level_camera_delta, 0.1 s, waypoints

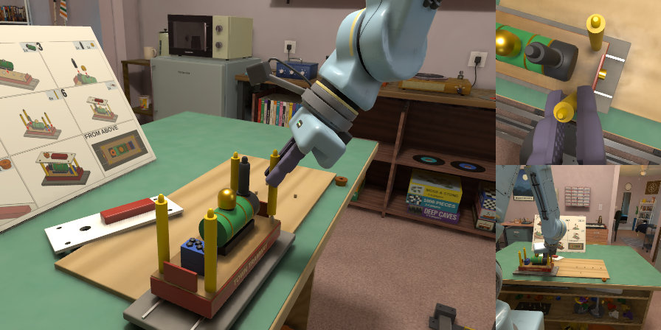R 42 173 432, -57 82 -1, -1 0 100, 10. Camera 295, 1 36 93, 100 -4 0

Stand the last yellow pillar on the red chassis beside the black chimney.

R502502501500500500495
